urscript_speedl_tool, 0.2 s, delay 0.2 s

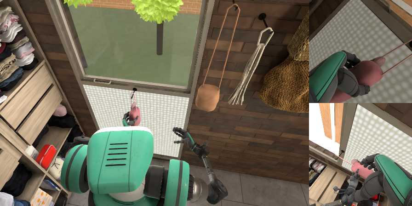R 139 1109 699, -98 -21 3, 3 -2 100, 90, tips 15 -6 124, 21 100 125, 4 99 125, -13 100 122, -27 96 106. L -166 1143 902, 55 -2 84, 84 2 -55, 54, tips 15 -10 124, 21 -78 125, 4 -80 125, -13 -80 121, -28 -77 109. Camera 2003, 0 74 67, 100 0 0

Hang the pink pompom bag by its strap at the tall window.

speedl(in_tool([0.000, 0.000, 0.000, 0.00, 0.00, 0.00]), a=5) # right
rq_move(15) # right
set_thumb([0.000, 0.000, 0.000]) # right
set_index([0.000, 0.000, 0.000]) # right
set_middle([0.000, 0.000, 0.000]) # right
set_ring([0.000, 0.000, 0.000]) # right
set_little([0.000, 0.000, 0.000]) # right
speedl(in_tool([-0.035, 0.002, -0.002, 0.00, 0.00, 0.00]), a=5) # left
rq_move(153) # left
set_thumb([0.000, 0.000, 0.000]) # left
set_index([0.000, 0.000, 0.000]) # left
set_middle([0.000, 0.000, 0.000]) # left
set_ring([0.000, 0.000, 0.000]) # left
set_little([0.000, 0.000, 0.000]) # left
